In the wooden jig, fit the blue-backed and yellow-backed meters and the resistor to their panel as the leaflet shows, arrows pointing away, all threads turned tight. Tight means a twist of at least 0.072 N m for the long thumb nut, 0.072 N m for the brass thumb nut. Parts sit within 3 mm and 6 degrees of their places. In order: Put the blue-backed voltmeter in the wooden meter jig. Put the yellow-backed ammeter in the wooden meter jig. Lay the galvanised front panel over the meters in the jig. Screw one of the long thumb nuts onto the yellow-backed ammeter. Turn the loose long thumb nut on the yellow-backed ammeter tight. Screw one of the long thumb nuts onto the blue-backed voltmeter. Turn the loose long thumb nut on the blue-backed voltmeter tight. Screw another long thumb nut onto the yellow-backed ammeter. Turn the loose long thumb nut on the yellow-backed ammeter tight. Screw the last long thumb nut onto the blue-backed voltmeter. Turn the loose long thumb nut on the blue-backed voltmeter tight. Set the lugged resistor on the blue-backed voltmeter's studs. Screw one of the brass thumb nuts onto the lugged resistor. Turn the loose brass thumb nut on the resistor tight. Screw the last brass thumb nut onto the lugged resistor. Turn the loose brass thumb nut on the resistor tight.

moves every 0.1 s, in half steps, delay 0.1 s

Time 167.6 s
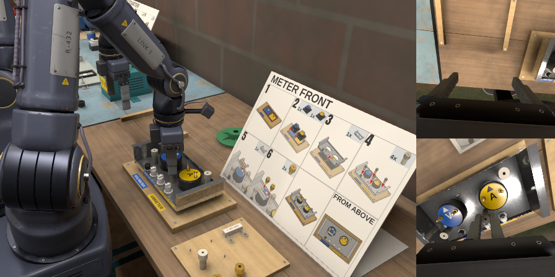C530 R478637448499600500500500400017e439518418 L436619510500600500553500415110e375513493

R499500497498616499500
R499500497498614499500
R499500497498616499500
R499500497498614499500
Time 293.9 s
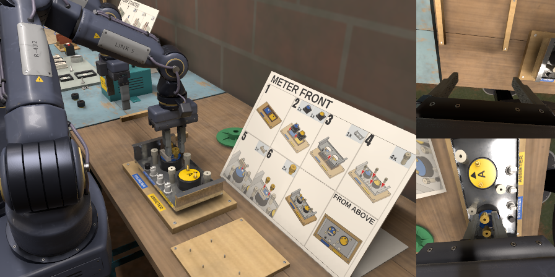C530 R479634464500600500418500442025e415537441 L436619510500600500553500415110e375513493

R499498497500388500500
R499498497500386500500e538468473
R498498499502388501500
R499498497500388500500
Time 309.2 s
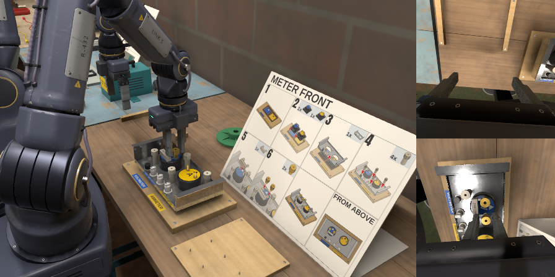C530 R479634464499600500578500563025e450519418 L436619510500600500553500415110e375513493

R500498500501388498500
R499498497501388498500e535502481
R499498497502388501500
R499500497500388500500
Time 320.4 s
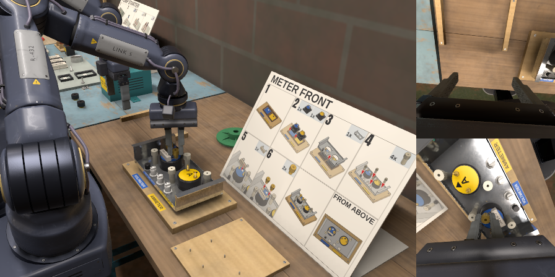C530 R479634464501600500400501491016e410544445 L436619510500600500553500415110e375513493

R498498499502392501500e530460477
R499498497500386500500
R499498497500388500500
R499498497500386500500e535464473
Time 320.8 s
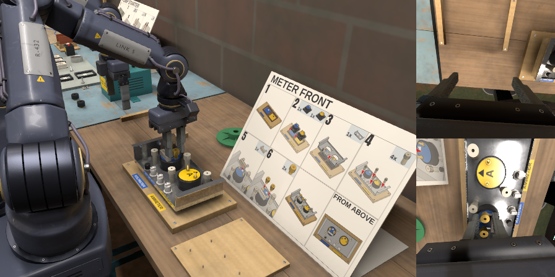C530 R479635464500600500430500429026e415537440 L436619510500600500553500415110e375513493

R501498498500388500500
R501498498500388500500
R499498497500388500500e541468472
R499498497500388500500
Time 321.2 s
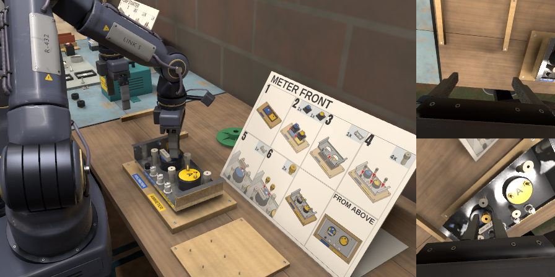C530 R479635464500600500504500400025e424529435 L436619510500600500553500415110e375513493

R499498497500386500500
R499498497502388501500e544478472
R499498497500388500500
R499498497500388500500
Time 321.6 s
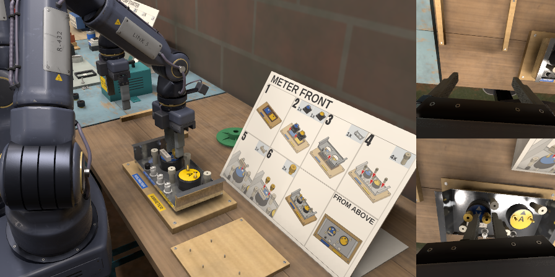C530 R479634464500600500575500433025e433523429 L436619510500600500553500415110e375513493

R500498500500386500500
R499500497500388500500e544488475
R499500497500390500500
R499498497500390500500
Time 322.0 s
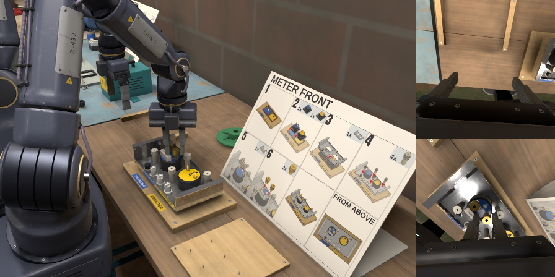C530 R479634464500600500600500508025e442520423 L436619510500600500553500415110e375513493

R499498497502388501500e543494476
R499498497500390500500
R498498499500386500500
R498498499500388500500
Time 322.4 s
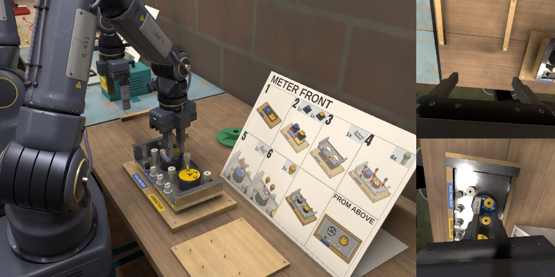C530 R479634464500600500564500577025e451519418 L436619510500600500553500415110e375513493

R499498497500388500500
R499500497500388500500e537504482
R499498497502386501500
R498498499502388501500
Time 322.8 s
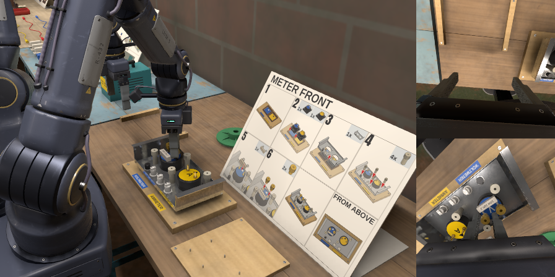C530 R479634464500600500490500599025e459519413 L436619510500600500553500415110e375513493

R499498497500390500500e535506485
R499500497500394500475
R498500499500426500500
R498500499500468500500
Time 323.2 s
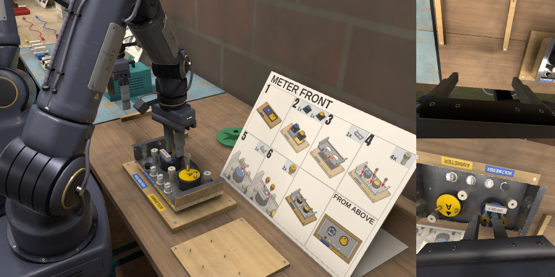C530 R479634464500600500422500562025e467520410 L436619510500600500553500415110e375513493

R498498499500490500500
hold
hold
hold
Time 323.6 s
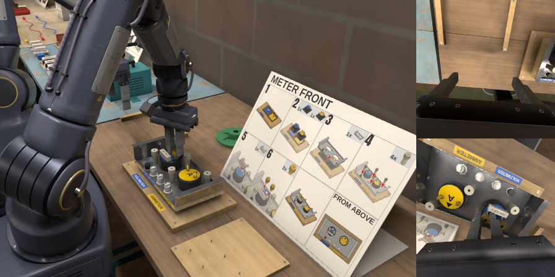C530 R479634464500600500413500550016e468521409 L436619510500600500553500415110e375513493

hold
R497498501500546500500
R497498501500590500500e468494514
R496500499500614500500
R496500499500614500500
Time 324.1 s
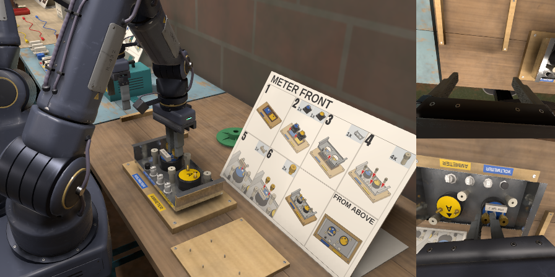C530 R479634464500600500439500580016e466520410 L436619510500600500553500415110e375513493

R496500499500614500500e461494522
R496500499501616498500
R496500499501614498500
R496500499500614500500e456500525
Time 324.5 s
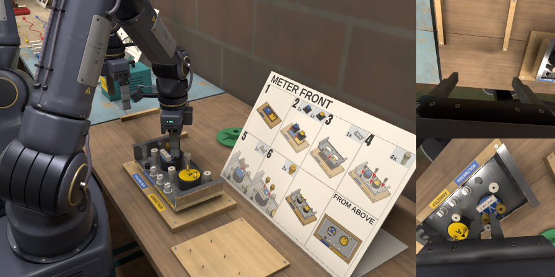C530 R479634464500600500515500599016e458519414 L436619510500600500553500415110e375513493

R496500499500614500500
R496500499500614500500
R496500499500614500500
R496500499500616500500e453508529
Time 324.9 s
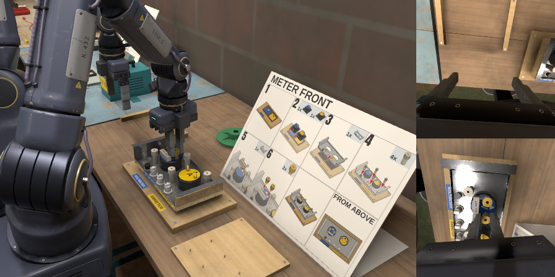C530 R479634464500600500582500558016e449519419 L436619510500600500553500415110e375513493

R496500499500614500500
R496500499500614500500e451512532
R496500499500614500500
R496502499500610500500
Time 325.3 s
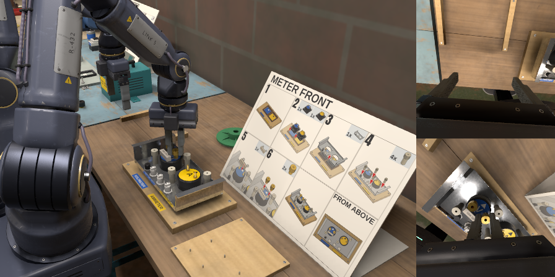C530 R479634464500600500598500481016e440521424 L436619510500600500553500415110e375513493

R496500499500592500500e459518525
R496500499500570500500
R496500499500558500500
R496500499500556500500
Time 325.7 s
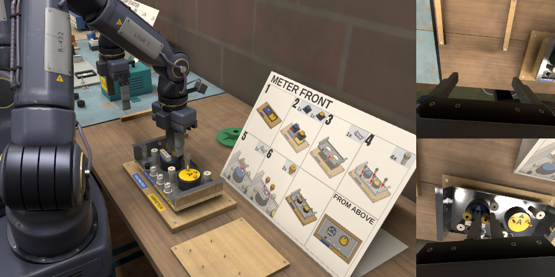C530 R479634464500600500570500429016e433524429 L436619510500600500553500415110e375513493

R496500499500556500500
R496500499500552500500e474514516
R496500499500542500500
R496500499500528500500
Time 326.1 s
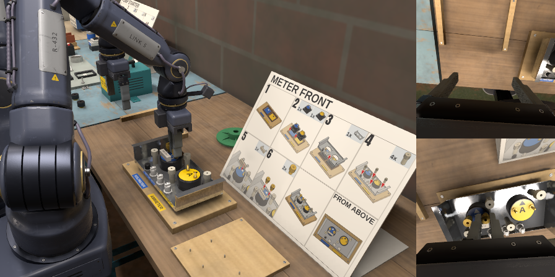C530 R479634464500600500540500408016e428526431 L436619510500600500553500415110e375513493

R496500499502522501500
R499498497500494500500
hold
hold
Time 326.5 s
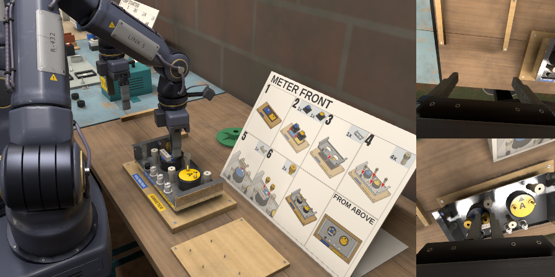C530 R479634464500600500536500407016e427526432 L436619510500600500553500415110e375513493

hold
hold
R498498499500498500511
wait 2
R498498499500500500500
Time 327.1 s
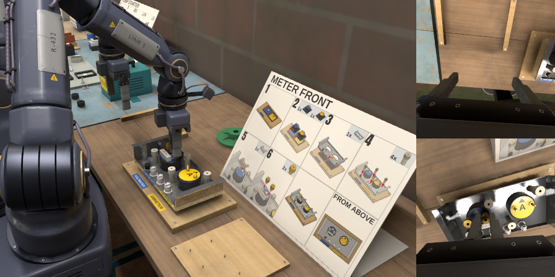C530 R479634464500600500536500407016e427526432 L436619510500600500553500415110e375513493

hold
hold
R501492496
R501478496
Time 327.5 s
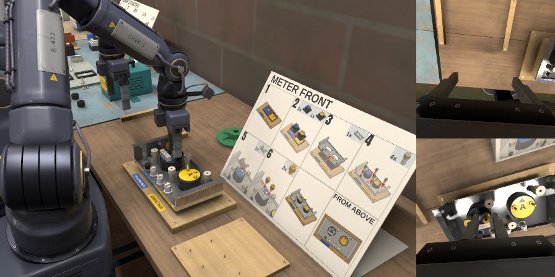C530 R479634464500600500536500407027e427526432 L436619510500600500553500415110e375513493

R505464486500504500500
R514452461500514500500
R527456433500524500540e497474462
R535470410500532500540e505476465
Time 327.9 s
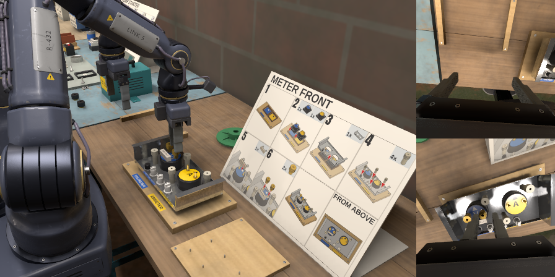C530 R481628461500600500533500405027e426523428 L436619510500600500553500415110e375513493

R539486401500536500540e514480469
R541490395500540500540e520482470
R541490395500538500540e523486474
R541490395500538500540
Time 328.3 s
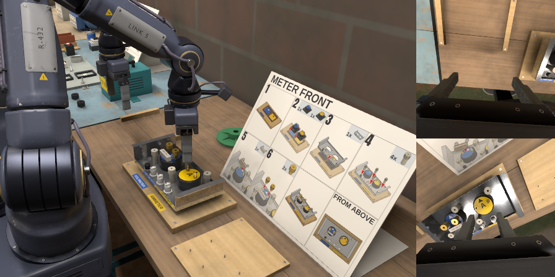C530 R489624442500600500508500400051e429519420 L436619510500600500553500415110e375513493

R543490396500538500540
R543490396498540499530
R543490396498538499500
R541490395498538499500e540496488
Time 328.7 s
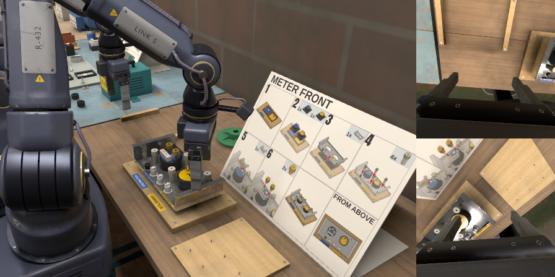C530 R497622421500600501481501402108e435516415 L436619510500600500553500415110e375513493

R540490399500538500500e541498490
R538490402500536500500
R534490416500530500500
R525492435498524499500
